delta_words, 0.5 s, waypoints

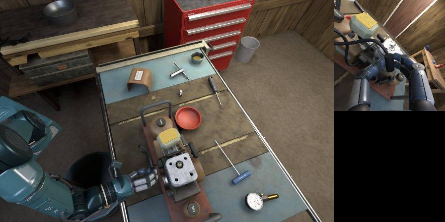R -50 576 114, 84 29 45, 52 -67 -53, 11, tips 0 -13 122, 10 13 123, -10 13 123. Camera 797, 0 86 52, 100 0 0

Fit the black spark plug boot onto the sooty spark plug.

R right 46 up 16 away 15 tipaway 15 ccw 19 tipright 1 close 11t500521488i500483492m500483492
